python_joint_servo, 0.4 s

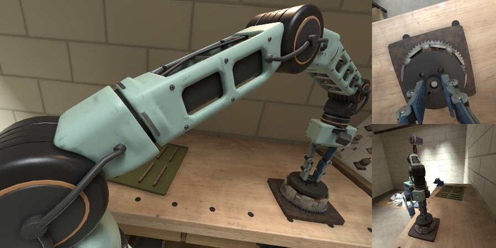R joints 23 58 -2 51 2 71 -56, 641 -264 993, 0 1 -100, -53 85 1, 27. Torso joints 418. Base. Camera -5 -192 1320, 76 53 -36, 60 -80 8
arm.servo_j([0.399, 1.014, -0.031, 0.885, 0.036, 1.247, -0.983])
arm.gripper.move(0.027)
torso.move(0.418)
base.move(0.000, 0.000, 0.000)

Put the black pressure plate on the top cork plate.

arm.servo_j([0.399, 1.026, -0.030, 0.901, 0.036, 1.218, -0.983])
arm.gripper.move(0.016)
